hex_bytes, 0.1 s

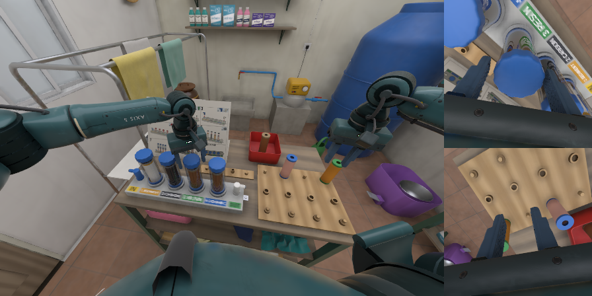R 341 321 303, -1 100 -1, -93 0 37, 34. L -105 381 353, 0 100 0, -92 0 -38, 71. Base. Head -13 42. Camera 566, 0 67 74, 100 0 0

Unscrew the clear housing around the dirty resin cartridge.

800800800800800800B048008008008017FF7F3B7B800800800800800
